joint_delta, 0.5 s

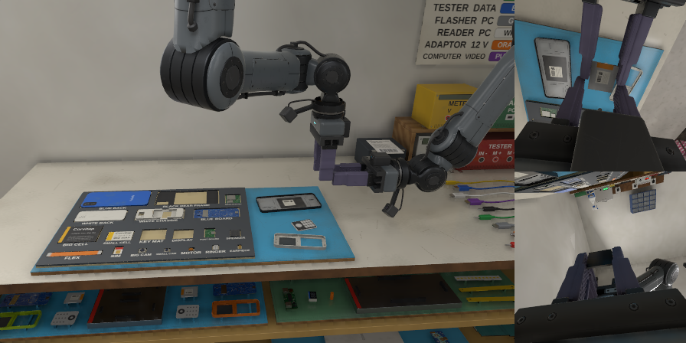R joints -13 35 -64 72 2 55 5, 143 -59 134, 37 93 1, -93 37 2, 34. L joints -2 9 -58 97 -64 -86 10, 155 -32 146, 0 -1 -100, -93 37 0, 42. Torso joints 693. Base. Camera -499 472 499, 81 -42 -40, -46 -89 1

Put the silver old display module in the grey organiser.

R500501499501504498491499 L513508480500511509509497
